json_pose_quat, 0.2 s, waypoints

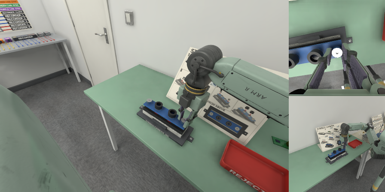R 561 125 97, 1 0 -100, -24 -97 0, 25. Base. Camera 222 54 476, 59 48 -65, 63 -77 0
{"arm": {"position": [0.561, 0.125, 0.097], "rotation": [0.001, -0.993, 0.122, -0.003], "gripper": 0.025}, "base": [0.000, 0.000, 0.000]}

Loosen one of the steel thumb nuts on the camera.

{"arm": {"rotation": [-0.001, -0.990, -0.139, 0.000], "gripper": 0.022}}
